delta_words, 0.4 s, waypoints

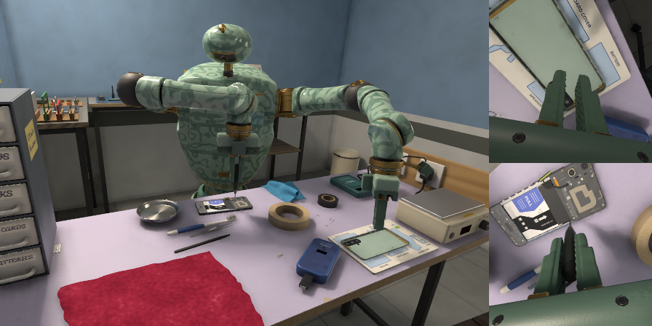R -7 318 759, 0 100 -1, 99 1 11, 11. L 329 348 598, 3 99 -13, -33 -11 -94, 12. Base. Camera 419, 2 34 94, 100 -5 0

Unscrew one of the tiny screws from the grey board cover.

R right 2 down 1 near 2 cw 52 tipright 1 close 11 L right 0 B500500500
